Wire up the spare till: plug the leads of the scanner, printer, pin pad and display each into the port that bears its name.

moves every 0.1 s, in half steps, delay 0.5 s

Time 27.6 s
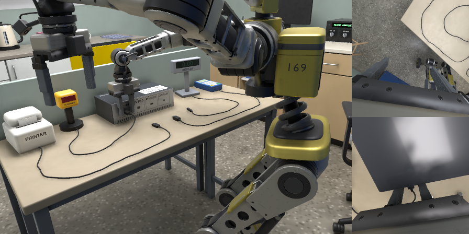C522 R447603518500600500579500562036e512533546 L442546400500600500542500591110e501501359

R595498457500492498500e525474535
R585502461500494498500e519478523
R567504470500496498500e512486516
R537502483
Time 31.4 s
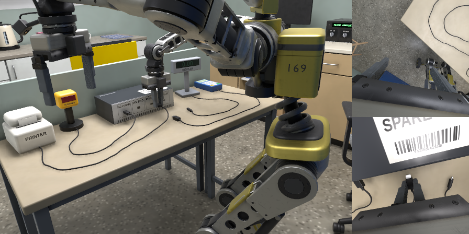C522 R477602532500600500578500562016e532526573 L442546400500600500542500591110e501501359

R498500502
R494500506
R492500510
R490500512
R490498512
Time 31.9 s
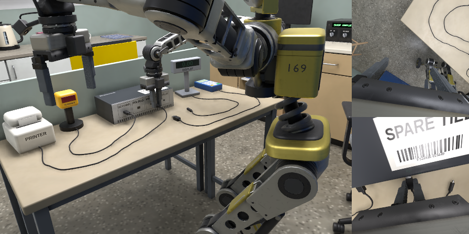C522 R475603534500600500578500562016e532526573 L442546400500600500542500591110e501501359

R490498512
R488498514
R485500518502502502500
R483500523
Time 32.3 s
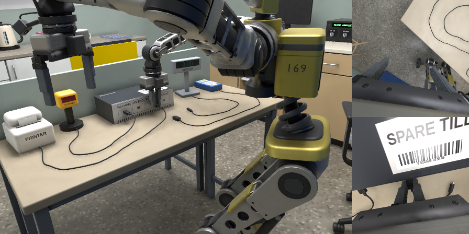C522 R474603535500600500578500562016e532526573 L442546400500600500542500591110e501501359

hold
hold
R496500508
R500500500
